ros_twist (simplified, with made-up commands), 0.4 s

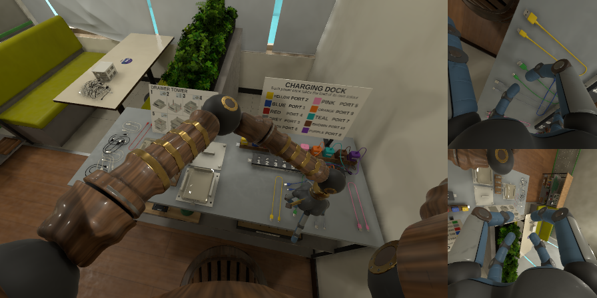R 621 -128 811, 0 71 -71, 71 50 50, 56, tips 0 -38 179, 38 0 179, 0 38 178, -38 0 179. L 360 -348 79, 0 1 -100, 44 90 0, 24, tips 0 22 163, 144 0 159, 0 -22 163, -144 0 159. Base. Head 0 54. Camera 111 -5 886, 58 0 -81, 0 -100 0

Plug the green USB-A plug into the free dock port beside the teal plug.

right_twist: {linear: {x: 0.000, y: 0.000, z: 0.000}, angular: {x: 0.00, y: 0.00, z: 0.00}}
right_gripper: {position: 0.056}
right_thumb: {thumb_x: 0.000, thumb_y: 0.000, thumb_z: 0.000}
right_index: {index_x: 0.000, index_y: 0.000, index_z: 0.000}
right_middle: {middle_x: 0.000, middle_y: 0.000, middle_z: 0.000}
right_ring: {ring_x: 0.000, ring_y: 0.000, ring_z: 0.000}
left_twist: {linear: {x: 0.000, y: -0.001, z: -0.012}, angular: {x: 0.00, y: 0.00, z: 0.00}}
left_gripper: {position: 0.024}
left_thumb: {thumb_x: 0.000, thumb_y: 0.000, thumb_z: 0.000}
left_index: {index_x: 0.000, index_y: 0.000, index_z: 0.000}
left_middle: {middle_x: 0.000, middle_y: 0.000, middle_z: 0.000}
left_ring: {ring_x: 0.000, ring_y: 0.000, ring_z: 0.000}
cmd_vel: {linear: {x: 0.000, y: 0.000}, angular: {z: 0.000}}
head: {pan: 0.00, tilt: 0.00}
